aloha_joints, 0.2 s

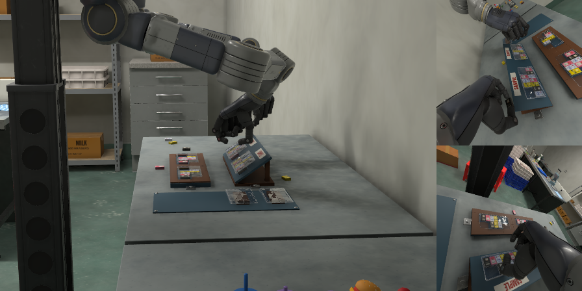R joints 17 72 -91 79 108 -83 -85, 367 12 90, 0 -3 -100, -82 57 -2, 17, tips 17 24 107, 17 70 108, 7 44 74, -10 40 66, -21 39 60. L joints 66 84 -103 85 119 -63 -69, 450 266 101, -6 4 -100, -20 98 5, 11, tips 18 -29 107, 18 -64 108, 6 -45 64, -10 -41 58, -22 -41 52. Torso joints 569. Base. Camera 191 -1601 407, 8 98 -19, 100 -8 0
[1.151, 1.469, -1.804, 1.483, 2.079, -1.099, -1.209, 0.11, 0.018, -0.029, 0.107, 0.018, -0.064, 0.108, 0.006, -0.045, 0.064, -0.010, -0.041, 0.058, -0.022, -0.041, 0.052, 0.294, 1.253, -1.588, 1.382, 1.890, -1.444, -1.487, 0.18, 0.017, 0.024, 0.107, 0.017, 0.070, 0.108, 0.007, 0.044, 0.074, -0.010, 0.040, 0.066, -0.021, 0.039, 0.060, 0.569, 0.000, 0.000, 0.000]

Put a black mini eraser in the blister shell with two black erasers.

[1.060, 1.454, -1.808, 1.552, 2.101, -1.245, -1.363, 0.00, 0.018, -0.031, 0.105, 0.019, -0.061, 0.106, 0.006, -0.044, 0.064, -0.010, -0.041, 0.058, -0.021, -0.041, 0.052, 0.313, 1.264, -1.559, 1.319, 1.895, -1.419, -1.453, 0.18, 0.017, 0.025, 0.107, 0.017, 0.069, 0.108, 0.007, 0.044, 0.074, -0.010, 0.041, 0.066, -0.021, 0.039, 0.060, 0.570, 0.000, 0.000, 0.000]
